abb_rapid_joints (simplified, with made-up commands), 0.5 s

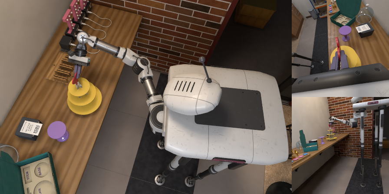R joints 72 93 -68 68 -45 100 -70, 742 -229 1135, 13 75 -64, 98 -17 0, 4. Torso joints 635. Base. Camera 339 424 2317, 0 -43 -90, -99 -9 5
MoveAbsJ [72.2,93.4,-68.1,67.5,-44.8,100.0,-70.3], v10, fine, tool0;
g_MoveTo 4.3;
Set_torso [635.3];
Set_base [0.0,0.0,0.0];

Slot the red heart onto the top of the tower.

MoveAbsJ [72.6,92.4,-68.5,68.3,-45.4,99.5,-70.7], v20, fine, tool0;
g_MoveTo 0.1;
